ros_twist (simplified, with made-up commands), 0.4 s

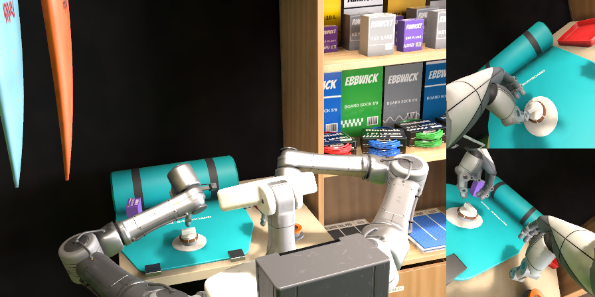R 628 -157 92, 30 6 -95, 94 17 31, 72, tips 11 7 134, 25 95 135, 6 95 135, -11 96 131. L 688 53 98, 12 -1 -99, -99 7 -12, 37, tips 14 -24 134, 25 -77 135, 7 -77 135, -11 -43 71. Base. Camera -758 349 863, 90 -27 -34, -31 -95 -7

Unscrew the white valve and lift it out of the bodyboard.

right_twist: {linear: {x: 0.000, y: 0.000, z: 0.000}, angular: {x: 0.00, y: 0.00, z: 0.00}}
right_gripper: {position: 0.072}
right_thumb: {thumb_x: 0.000, thumb_y: 0.000, thumb_z: 0.000}
right_index: {index_x: 0.000, index_y: 0.000, index_z: 0.000}
right_middle: {middle_x: 0.000, middle_y: 0.000, middle_z: 0.000}
right_ring: {ring_x: 0.000, ring_y: 0.000, ring_z: 0.000}
left_twist: {linear: {x: 0.011, y: -0.002, z: -0.068}, angular: {x: 0.03, y: 0.16, z: -0.05}}
left_gripper: {position: 0.022}
left_thumb: {thumb_x: 0.003, thumb_y: -0.016, thumb_z: 0.000}
left_index: {index_x: 0.000, index_y: 0.018, index_z: 0.000}
left_middle: {middle_x: 0.000, middle_y: 0.017, middle_z: 0.000}
left_ring: {ring_x: 0.000, ring_y: 0.000, ring_z: 0.000}
cmd_vel: {linear: {x: 0.000, y: 0.000}, angular: {z: 0.000}}
